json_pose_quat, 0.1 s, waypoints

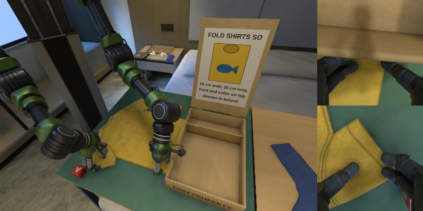R 566 36 18, 1 0 -100, 68 -73 0, 30, tips 0 -24 145, 12 24 146, -12 23 146. L 702 259 18, 0 0 -100, 68 -73 0, 30, tips 0 24 145, 12 -24 146, -12 -24 146. Base. Camera 996 148 607, -69 28 -66, 43 90 -7
{"right": {"position": [0.566, 0.036, 0.018], "rotation": [0.000, -0.931, -0.366, -0.003], "gripper": 0.030, "thumb": [0.000, -0.024, 0.145], "index": [0.012, 0.024, 0.146], "middle": [-0.012, 0.023, 0.146]}, "left": {"position": [0.702, 0.259, 0.018], "rotation": [0.000, 0.930, 0.367, 0.000], "gripper": 0.030, "thumb": [0.000, 0.024, 0.145], "index": [0.012, -0.024, 0.146], "middle": [-0.012, -0.024, 0.146]}, "base": [0.000, 0.000, 0.000]}

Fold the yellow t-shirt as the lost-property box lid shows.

{"right": {"position": [0.563, 0.039, 0.018], "rotation": [0.001, -0.928, -0.372, 0.001], "gripper": 0.000, "thumb": [0.000, 0.000, 0.136], "index": [0.012, 0.004, 0.140], "middle": [-0.012, 0.003, 0.140]}, "left": {"position": [0.700, 0.263, 0.016], "rotation": [-0.003, 0.932, 0.363, 0.001], "gripper": 0.001, "thumb": [0.000, 0.000, 0.136], "index": [0.012, -0.003, 0.140], "middle": [-0.012, -0.003, 0.140]}}
